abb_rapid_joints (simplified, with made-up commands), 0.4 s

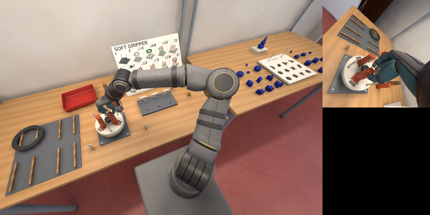R joints 52 55 98 116 -57 44 1, 418 219 160, 2 -1 -100, 45 89 0, 21, tips 13 21 105, 18 55 105, 3 55 105. Torso joints 523. Base. Camera 8 131 663, 55 -23 -80, -38 -93 0
MoveAbsJ [52.4,54.9,98.2,116.2,-56.9,44.3,0.8], v10, fine, tool0;
g_MoveTo 21.1;
Set_thumb [12.6,21.4,104.6];
Set_index [18.1,55.5,104.9];
Set_middle [3.2,54.8,105.1];
Set_torso [523.3];
Set_base [0.0,0.0,0.0];

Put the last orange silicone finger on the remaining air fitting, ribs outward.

MoveAbsJ [48.6,46.9,93.1,109.6,-57.4,42.9,13.8], v100, fine, tool0;
g_MoveTo 33.0;
Set_thumb [12.6,15.9,104.5];
Set_index [18.1,61.0,104.9];
Set_middle [3.2,61.8,105.1];
Set_base [-0.1,-0.1,0.0];
